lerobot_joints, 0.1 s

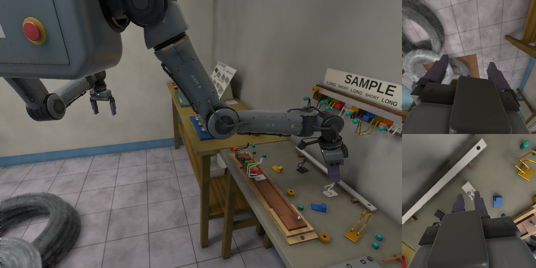R joints 5 24 67 65 15 -72 14, 174 -822 909, -4 -32 -95, -99 13 0, 26. L joints 14 -4 7 89 -24 -104 17, 505 238 957, 0 0 -100, 0 -100 0, 94. Torso joints 592. Base. Camera -493 -440 1387, 88 13 -46, 15 -99 0
{"right_j1.pos": 5.0, "right_j2.pos": 24.3, "right_j3.pos": 67.4, "right_j4.pos": 64.9, "right_j5.pos": 14.6, "right_j6.pos": -72.0, "right_j7.pos": 14.0, "right_grip.pos": 28, "left_j1.pos": 14.0, "left_j2.pos": -4.0, "left_j3.pos": 7.4, "left_j4.pos": 89.4, "left_j5.pos": -24.0, "left_j6.pos": -104.0, "left_j7.pos": 17.1, "left_grip.pos": 100, "t1.pos": 592.3, "forward.pos": 0.0, "left.pos": 0.0, "turn_left.pos": 0.0}

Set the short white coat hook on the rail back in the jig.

{"right_j1.pos": 5.1, "right_j2.pos": 24.4, "right_j3.pos": 67.5, "right_j4.pos": 64.3, "right_j5.pos": 14.5, "right_j6.pos": -71.6, "right_j7.pos": 14.1, "right_grip.pos": 28, "left_j1.pos": 14.0, "left_j2.pos": -4.0, "left_j3.pos": 7.4, "left_j4.pos": 89.4, "left_j5.pos": -24.0, "left_j6.pos": -104.0, "left_j7.pos": 17.1, "left_grip.pos": 100, "t1.pos": 592.3, "forward.pos": 0.0, "left.pos": 0.1, "turn_left.pos": 0.0}
